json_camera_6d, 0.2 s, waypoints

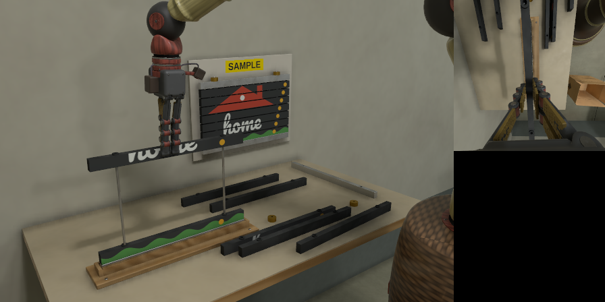R -140 -13 944, -4 95 30, 55 27 -79, 14. Base. Camera 538, -2 -96 -29
{"arm": {"position": [-0.140, -0.013, 0.944], "rotation": [0.834, -0.138, 0.534, 0.550, 0.271, -0.790], "gripper": 0.014}, "base": [0.000, 0.000, 0.000]}

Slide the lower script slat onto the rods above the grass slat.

{"arm": {"position": [-0.143, 0.005, 0.952], "rotation": [0.836, -0.151, 0.528, 0.549, 0.280, -0.788], "gripper": 0.000}, "base": [0.000, 0.000, 0.000]}
